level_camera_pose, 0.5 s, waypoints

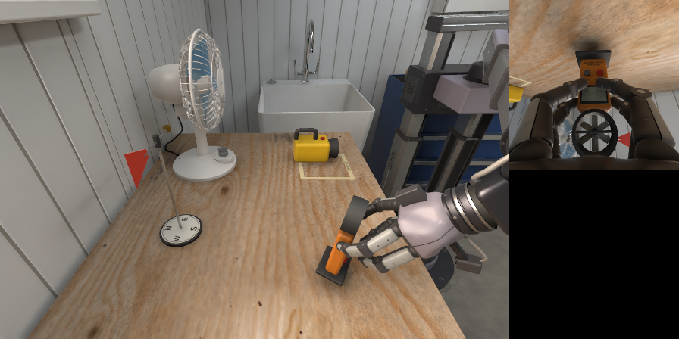R 158 343 294, -58 73 35, -52 0 -85, 10, tips 18 -16 143, 18 10 141, -18 31 146, -18 -31 146. Camera 1314, -2 55 83, 100 4 0
R540586323442573535448500415010t500500500i500500500m500500500r500500500

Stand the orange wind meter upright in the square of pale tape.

R540586326442573535449500414000t500511495i500486492m500462485r500538485
